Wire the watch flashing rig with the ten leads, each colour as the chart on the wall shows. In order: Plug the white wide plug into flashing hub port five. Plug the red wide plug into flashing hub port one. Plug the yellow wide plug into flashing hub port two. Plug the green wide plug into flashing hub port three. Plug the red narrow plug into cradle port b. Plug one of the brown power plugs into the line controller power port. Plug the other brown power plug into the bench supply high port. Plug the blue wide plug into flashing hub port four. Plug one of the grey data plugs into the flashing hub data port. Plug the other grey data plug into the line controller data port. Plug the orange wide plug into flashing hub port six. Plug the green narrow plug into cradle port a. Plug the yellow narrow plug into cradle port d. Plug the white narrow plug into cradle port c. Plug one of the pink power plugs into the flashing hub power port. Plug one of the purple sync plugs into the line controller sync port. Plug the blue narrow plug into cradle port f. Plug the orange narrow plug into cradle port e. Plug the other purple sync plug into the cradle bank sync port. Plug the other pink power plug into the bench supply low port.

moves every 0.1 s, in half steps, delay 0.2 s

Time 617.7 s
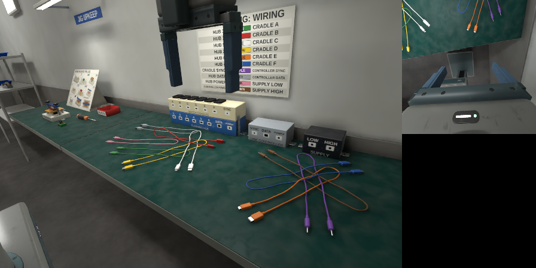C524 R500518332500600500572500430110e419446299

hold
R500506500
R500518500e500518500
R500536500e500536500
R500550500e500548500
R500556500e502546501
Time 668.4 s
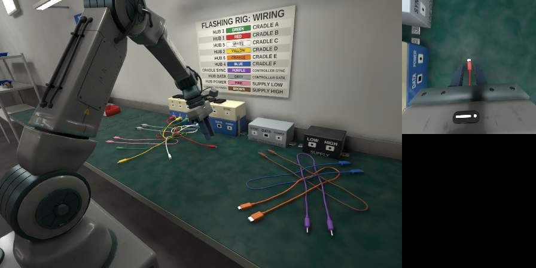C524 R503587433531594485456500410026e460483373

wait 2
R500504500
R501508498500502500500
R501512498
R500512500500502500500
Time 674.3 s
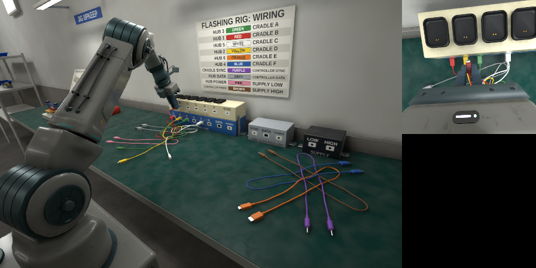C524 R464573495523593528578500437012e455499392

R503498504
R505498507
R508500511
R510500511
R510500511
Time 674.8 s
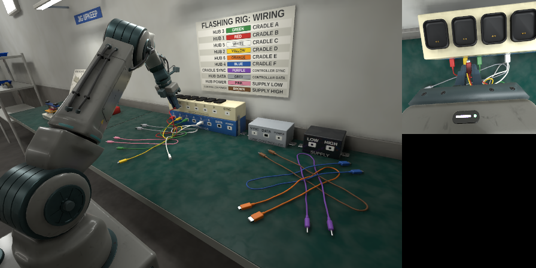C524 R465573495523593528578500437012e455499393

R510500511501500498500
R513500515
R517502519504500497500
R517502519
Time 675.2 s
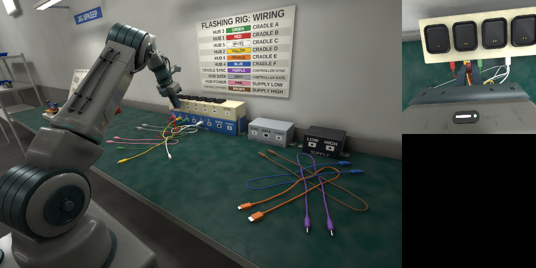C524 R466573497522594527578500437012e455501394

hold
R506500505
R503500499503500499500
R502500496
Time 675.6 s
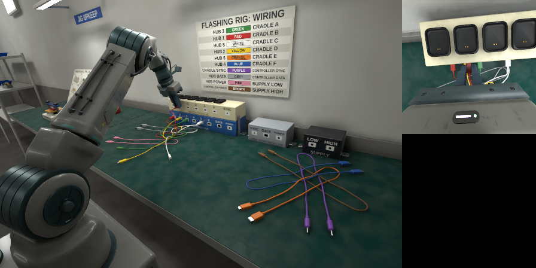C524 R466573498523594527578499437012e455503396

R502500496
R502500496
hold
hold
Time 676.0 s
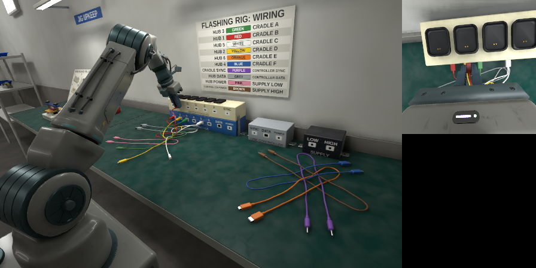C524 R466573498523593528578500437012e455502395

R502500496500500500512
hold
hold
hold
R495488493
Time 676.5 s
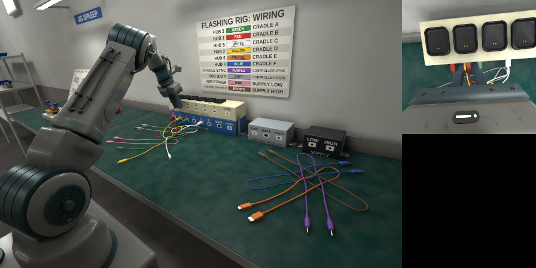C524 R467573498523593528578500437024e455501394

R484466479
R465450457e494450462
R447450435500496500500
R461470415500488500500
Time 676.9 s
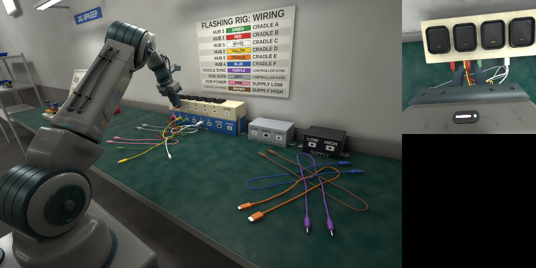C524 R465570496523593528578500437024e454499393

R500492402500478500500
R547508403500472500500
R579516414500470500500
R595518426501468498500
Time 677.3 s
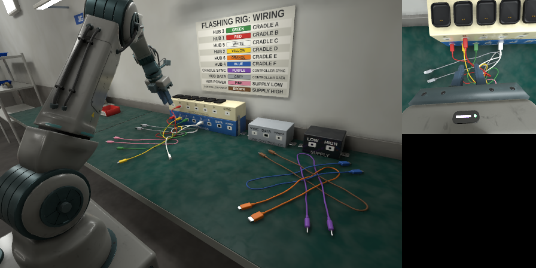C524 R459564481521593531582500443024e454485378

R604518432501468498500e563490433
R604516432500468500500
R603516434500468500500
R603518434501468498500
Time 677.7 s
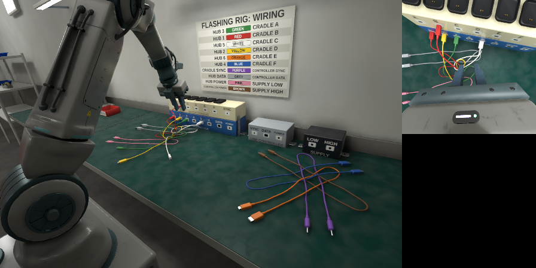C524 R476567465515592535593500463024e464479363

R603518434503468499500
R604516432502468501500e580530430
R602516431502468501500e583538429
R601516433501468498500e580546430
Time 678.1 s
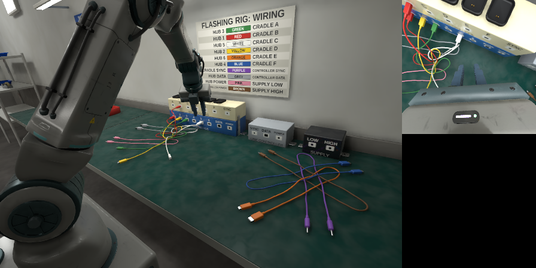C524 R496570451507592539599499484024e477480349

R601516433501468498500e574552434
R603516434502468501500e571558436
R604516432502468501500e566562441
R601516433502468501500
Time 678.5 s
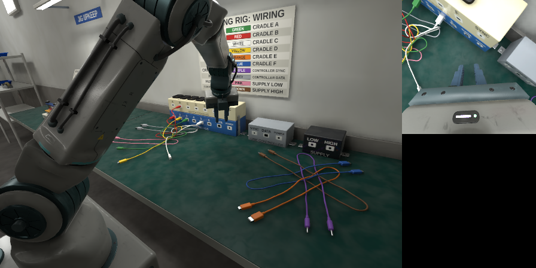C524 R517573437498592540600499506024e493489335

R601518433502466501500
R598522434502470501500
R597530436503474499500
R581540446501482498500
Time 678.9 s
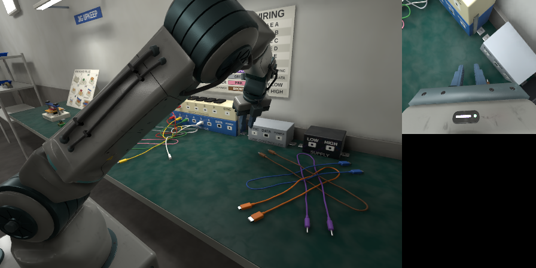C524 R537577423488591540596500529024e505502324

R558552462500490500500
R532552480
R512540493
R503524499
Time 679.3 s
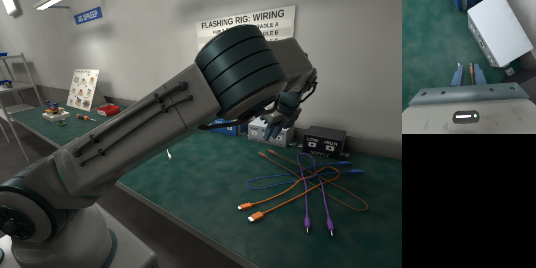C524 R553584412482591539591500542024e513514320

R499514502
R500508500
hold
hold
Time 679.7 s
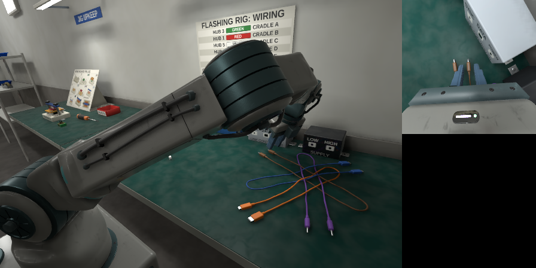C524 R555591411482591539591500542024e514517320

hold
R500500500498500499500
R500504500495500497500
R498508499491500496500
R498512499489502495500
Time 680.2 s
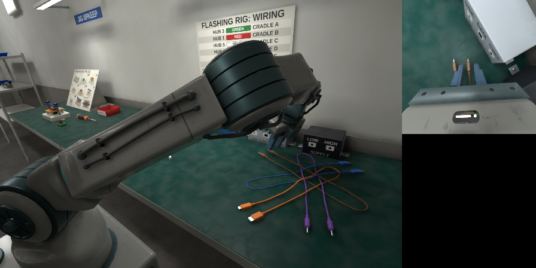C524 R555591411483591538591500542024e514517320

R498512499489502495500e498496513
R500510500491502496500
R500510500493500497500
R500512500
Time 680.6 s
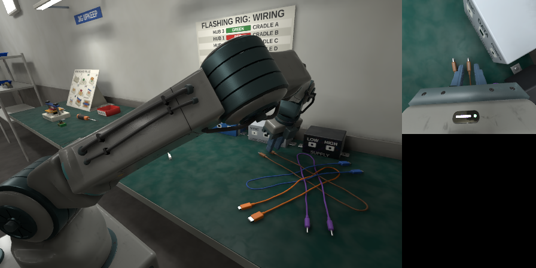C524 R555593411486594531591500541024e514516323

R500512500
R500512500
R500512500
R500512500
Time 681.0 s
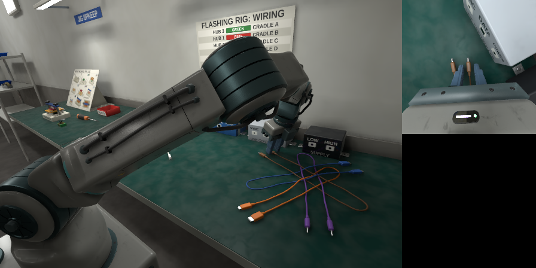C524 R555596411487595529591500541024e514516324

R500514500
R500500500
hold
hold
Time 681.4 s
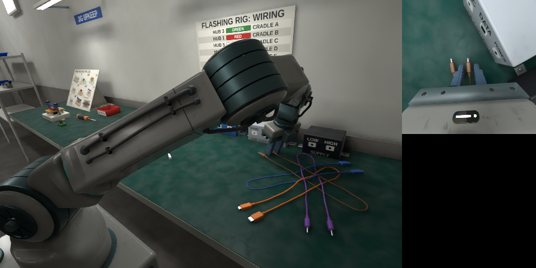C524 R555597411487595529591500541024e514517324

hold
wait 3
R500500500500500500497
hold
hold
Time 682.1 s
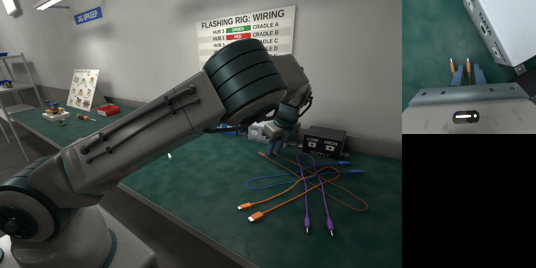C524 R555597411487595529591500541024e514517324

R500500500500500500497
hold
R500500500500500500497
hold
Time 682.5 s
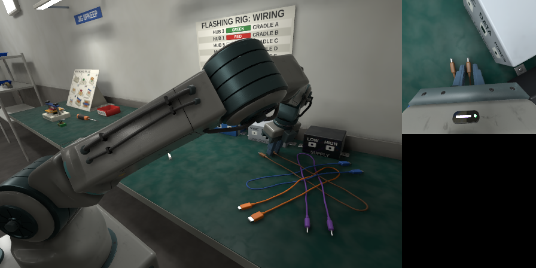C524 R555597411487595529591500541018e514517324

R500500500500500500497
hold
R500500500500500500497
hold
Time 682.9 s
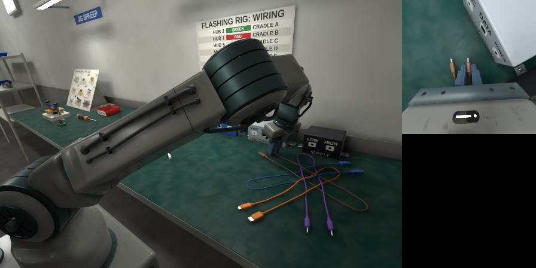C524 R555597411487595529591500541012e514517324

hold
hold
hold
R500484500500510500495
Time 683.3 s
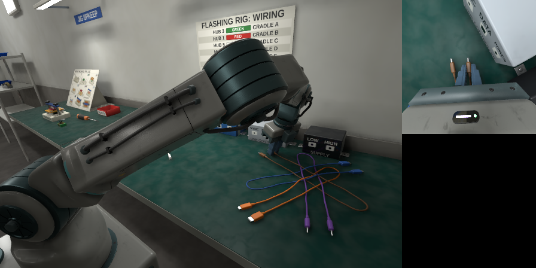C524 R555597411487595529591500541010e514517324

R500466500502520501495
R498458499504540500495
R497466496506556501500
R495470496508568502500
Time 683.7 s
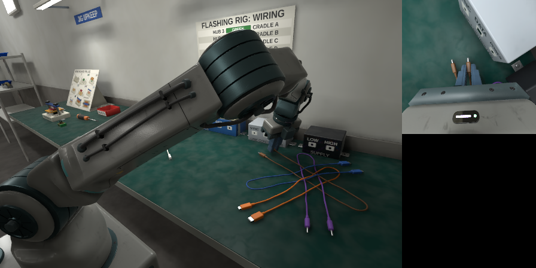C524 R555593411490595531595500532010e513514324

R493472492508572502500
R486478487509574500500
R484486483507572499500e436424514
R487496489505568498500e440434533
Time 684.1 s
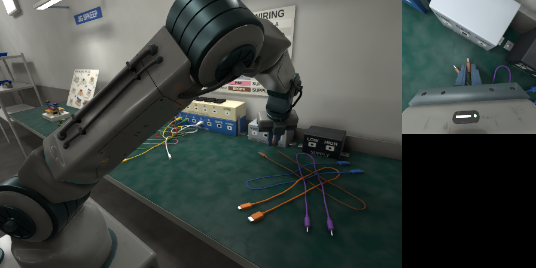C524 R554587410506593537599500486010e505501322

R497506501505562498500e449452551
R513514519505546498500
R526518533503528499500
R532516535501512498500
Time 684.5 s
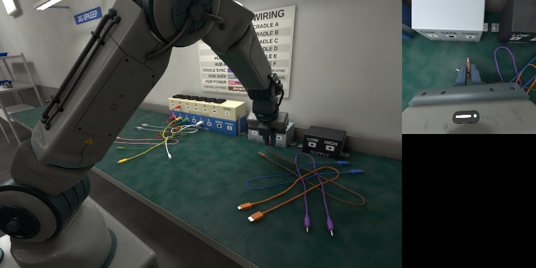C524 R552587409524591534582500443010e493488327

R527510531
R516502521
R508500511500500500500
R503500504
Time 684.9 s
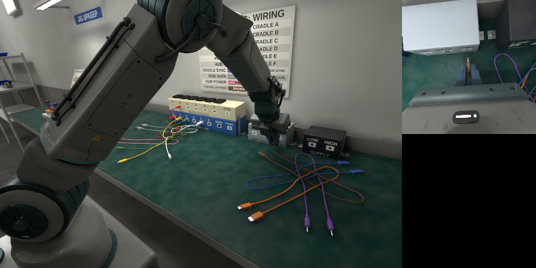C524 R558589415527590533577500437010e494490336

hold
hold
R504500506
R506502512
R508502515
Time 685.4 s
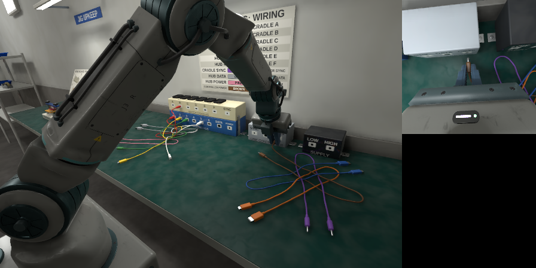C524 R559590416527590533578500437010e495491337

R511500514500502500500
R509498513
R507500512
R507498508
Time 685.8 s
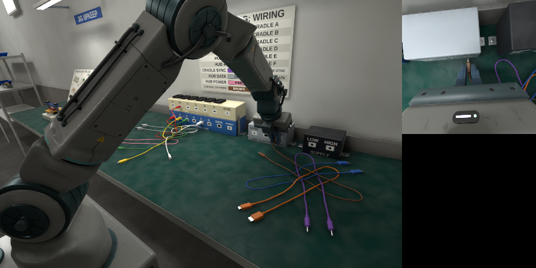C524 R560590418527591533577500437010e496493339

hold
hold
hold
R505498507
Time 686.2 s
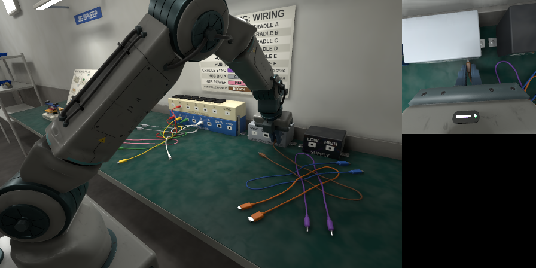C524 R561590419527591532577500436010e497494340

R508498511
R515500516504500497500
R518500522
R518500522
